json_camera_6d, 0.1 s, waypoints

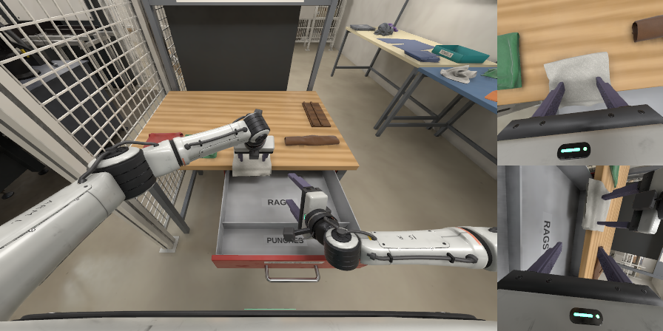R 147 83 574, -15 -32 94, 0 -95 -32, 90. L 16 -31 684, -1 26 96, 100 -1 1, 80. Base. Head 0 49. Camera 1373, 0 -66 -75
{"right": {"position": [0.147, 0.083, 0.574], "rotation": [-0.989, 0.048, -0.137, -0.001, -0.947, -0.321], "gripper": 0.090}, "left": {"position": [0.016, -0.031, 0.684], "rotation": [-0.009, -0.965, 0.263, 1.000, -0.007, 0.008], "gripper": 0.080}, "base": [0.000, 0.000, 0.000], "head": [-0.001, 0.850]}

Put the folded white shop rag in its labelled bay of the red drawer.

{"right": {"position": [0.148, 0.084, 0.573], "rotation": [-0.990, 0.044, -0.136, 0.001, -0.950, -0.313], "gripper": 0.090}, "left": {"position": [0.016, -0.031, 0.685], "rotation": [-0.012, -0.964, 0.264, 1.000, -0.009, 0.013], "gripper": 0.080}, "base": [0.000, 0.000, 0.000], "head": [-0.001, 0.836]}
